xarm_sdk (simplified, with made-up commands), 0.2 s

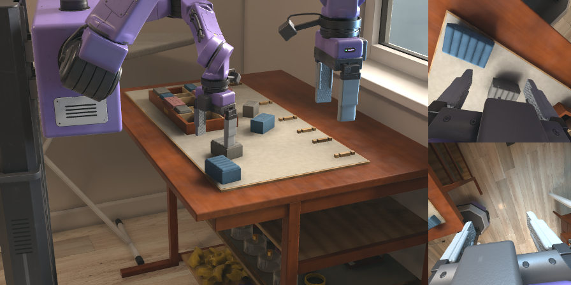R 476 -489 318, 0 0 -100, 0 -100 0, 94. L 368 -7 85, -1 1 -100, -52 85 1, 94. Base. Camera 46 -1490 679, 20 91 -37, 98 -21 -1
right.set_servo_cartesian([476.1, -488.9, 318.0, 179.8, 0.1, 0.1])
right.set_gripper_position(850)
left.set_servo_cartesian([367.5, -7.2, 85.4, 179.2, -0.1, -148.3])
left.set_gripper_position(850)
base.move(0.0, 0.0, 0.0)

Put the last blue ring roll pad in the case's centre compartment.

right.set_servo_cartesian([476.0, -488.8, 318.0, 179.9, 0.1, 0.1])
left.set_servo_cartesian([368.9, -70.4, 83.2, 180.2, -0.2, -159.9])
